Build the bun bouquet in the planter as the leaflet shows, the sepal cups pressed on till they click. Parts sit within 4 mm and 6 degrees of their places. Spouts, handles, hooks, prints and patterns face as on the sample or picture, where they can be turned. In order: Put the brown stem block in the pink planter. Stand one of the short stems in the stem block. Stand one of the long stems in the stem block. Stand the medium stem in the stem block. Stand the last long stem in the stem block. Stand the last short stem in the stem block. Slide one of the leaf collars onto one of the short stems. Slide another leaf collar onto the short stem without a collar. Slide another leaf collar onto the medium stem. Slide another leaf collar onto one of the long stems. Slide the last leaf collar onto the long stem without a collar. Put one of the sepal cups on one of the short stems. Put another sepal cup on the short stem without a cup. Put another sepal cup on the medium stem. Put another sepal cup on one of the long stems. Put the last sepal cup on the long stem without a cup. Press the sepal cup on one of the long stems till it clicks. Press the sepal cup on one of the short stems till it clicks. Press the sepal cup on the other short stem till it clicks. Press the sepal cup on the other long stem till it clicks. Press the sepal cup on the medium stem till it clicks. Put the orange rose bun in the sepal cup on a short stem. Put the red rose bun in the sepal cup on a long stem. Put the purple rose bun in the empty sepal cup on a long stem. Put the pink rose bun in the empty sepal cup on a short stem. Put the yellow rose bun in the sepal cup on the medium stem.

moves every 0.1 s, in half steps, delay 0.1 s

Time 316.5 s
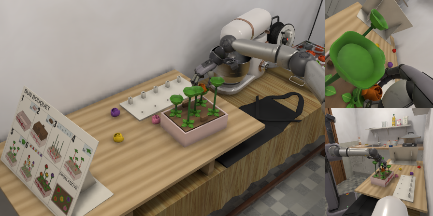C537 R545725590500600500404500473035t513515604i520563605m506563606r491535550e628678557

Rt501500500i500501500m500500501
Rt500498500i500502500m500502500
Rt500497500i500503500m500503500
Rt500496500i500504500m500504499
Rt500493500i500508500m500508500r500500501
Rt500487500i500513500m500513500r500499503
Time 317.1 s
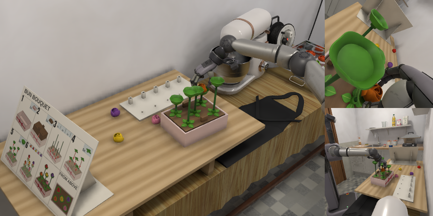C537 R545725590500600500404500473045t513511604i520568605m506568605r491535550e628678557

Rt500489500r500499504
Rr500499504
hold
hold
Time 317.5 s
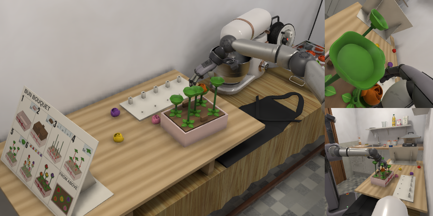C537 R545725590500600500404500473066t512500604i520578605m506578605r491534555e628678557

hold
R500496498
R500494498
R500484498
R502470498
R502456498
R502450496e500494500
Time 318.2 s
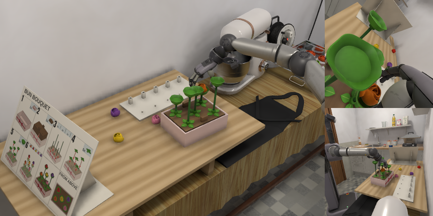C537 R545723591500600500404500473066t512500604i520578605m506578605r491534555e628677557

R500456496
R502472496
R502486498
hold
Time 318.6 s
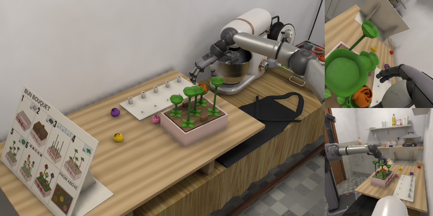C537 R546717590500600500404500474066t512500604i520578605m506578605r491534555e628676557

R500496498
hold
R502496498502502500500
R510492504502506500500
R523484513500512500500
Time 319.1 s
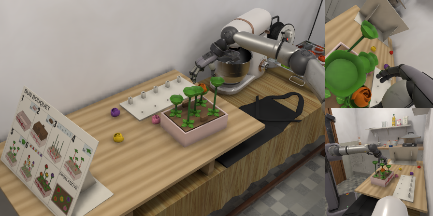C537 R546716590500600500403500474066t512500604i520578605m506578605r491534555e628676557

R547468528500524500500
R566454541500534500500
R584442552500542500500
R591436558500546500500
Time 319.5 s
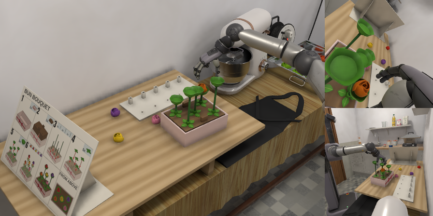C537 R553712595500600500401500487066t512500604i520578605m506578605r491534555e637678559

R595434561500548500500
R595434563500550500500
R595434563500550500500
R595434561500550500500
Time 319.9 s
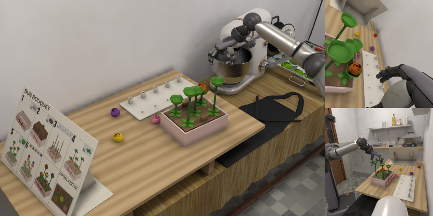C537 R568701605500600500401500513066t512500604i520578605m506578605r491534555e645683559

R595436559500548500500
R589440556502546498500
R574450546502538498500
R553462533500528498500
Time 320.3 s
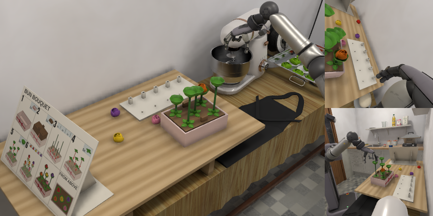C537 R582691615499600500408499538066t512500604i520578605m506578605r491534555e647684559

R531478519
R514488509500508500500
hold
hold
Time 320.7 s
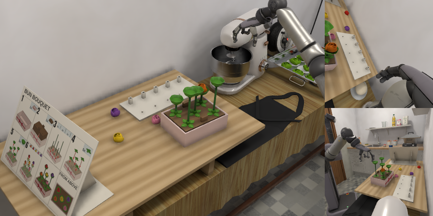C537 R588688619500600500412500547066t512500604i520578605m506578605r491534555e647683559

hold
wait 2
B502499503
B508497510
B518494521
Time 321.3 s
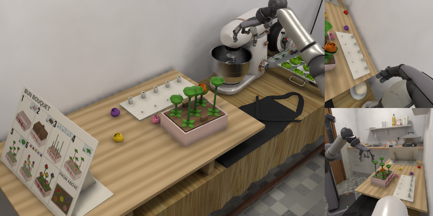C537 R587688618500600500412499547066t512500604i520578605m506578605r491534555e645683560

B528491532
B538489542
B546487551
B553486560
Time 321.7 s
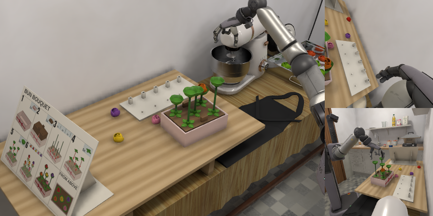C537 R557688615500600500407500538066t512500604i520578605m506578605r491534555e617683562

B558484567
R498498496 B563483572
B566483575
B568483577
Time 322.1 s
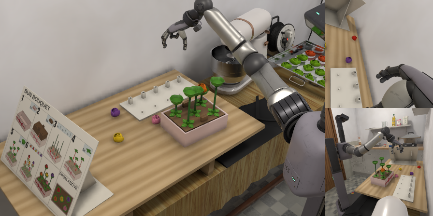C537 R501688599500600500402500518066t512500604i520578605m506578605r491534555e569683559

B568483578
B567483577
B564483573
B560484568
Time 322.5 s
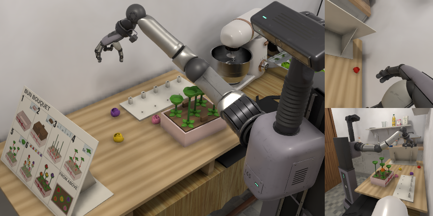C537 R442688567500600500400500496066t512500604i520578605m506578605r491534555e518683544

B554485562
B548487555
B540489546
B531491536
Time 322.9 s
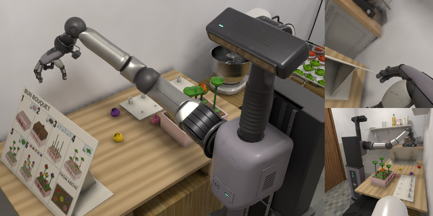C537 R402688534500600500402500478066t512500604i520578605m506578605r491534555e483683526

B521493525
B512496514
hold
hold
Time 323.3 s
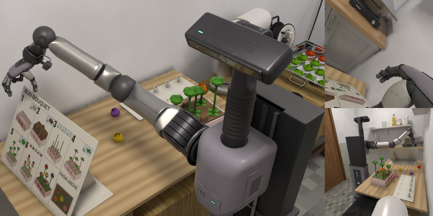C537 R389688520500600500404500472066t512500604i520578605m506578605r491534555e474683519

hold
hold
hold
hold
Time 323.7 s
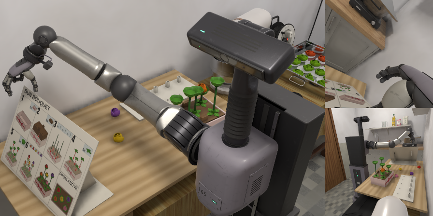C537 R390688520500600500404500472066t512500604i520578605m506578605r491534555e474683520

hold
hold
R514498507500504500500
R529498519500508500500
R554498543500516500500
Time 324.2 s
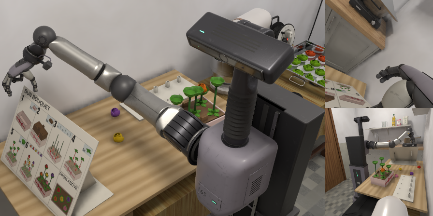C537 R391688521500600500404500473066t512500604i520578605m506578605r491534555e475685520

R575502566500522500500
R582512588500528500500e543556528
R577524604500530500500
R557542613500532498500
